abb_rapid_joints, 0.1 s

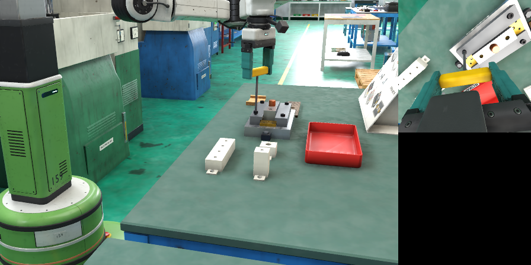R joints -51 83 79 114 -88 -103 145, 715 -33 181, 0 0 -100, 46 89 0, 83. Torso joints 389. Base. Camera 911 -1238 398, -28 91 -31, 96 29 -1
MoveAbsJ [-50.9,82.9,78.7,114.4,-88.1,-103.4,144.6], vmax, fine, tool0;
g_MoveTo 82.9;
Set_torso [388.7];
Set_base [0.0,0.0,0.0];

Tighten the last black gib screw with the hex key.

MoveAbsJ [-50.7,82.9,78.3,114.5,-88.2,-103.7,162.6], vmax, fine, tool0;
g_MoveTo 73.0;
Set_base [0.1,0.0,0.0];
